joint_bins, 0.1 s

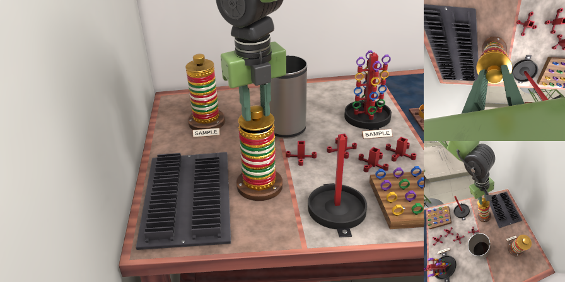R joints 3 39 88 0 52 -150, 925 -43 1029, 0 0 -100, -54 -84 0, 29. Torso joints 630. Base. Camera 464 584 1515, 56 -60 -57, -77 -63 -10

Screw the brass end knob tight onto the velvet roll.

128 128 128 128 128 159 37 128 128 128 128
